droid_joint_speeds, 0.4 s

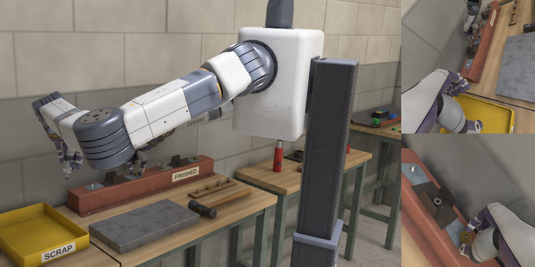R joints 46 38 -74 87 24 -54 61, 597 -188 87, 0 0 -100, 100 2 0, 10, tips 15 29 124, 15 63 125, 6 45 63, -10 43 56, -22 42 51. L joints 52 56 -59 95 92 -60 -40, 541 235 238, 0 0 -100, -39 92 0, 64, tips 15 -8 124, 21 -86 126, 4 -86 126, -13 -86 122, -28 -88 109. Torso joints 858. Base. Camera -238 1145 669, 38 -89 -26, -91 -41 5

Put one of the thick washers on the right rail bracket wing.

[0.01, 0.01, 0.01, 0.02, 0.01, -0.02, 0.00, 0.86, -0.003, -0.032, 0.005, -0.005, 0.033, 0.009, 0.000, 0.000, 0.000, 0.000, 0.000, 0.000, 0.000, 0.000, 0.000, 0.00, 0.00, 0.00, 0.00, 0.00, 0.00, 0.00, 0.34, 0.000, 0.000, 0.000, 0.000, 0.000, 0.000, 0.000, 0.000, 0.000, 0.000, 0.000, 0.000, 0.000, 0.000, 0.000, 0.000, 0.000, 0.000, 0.000]
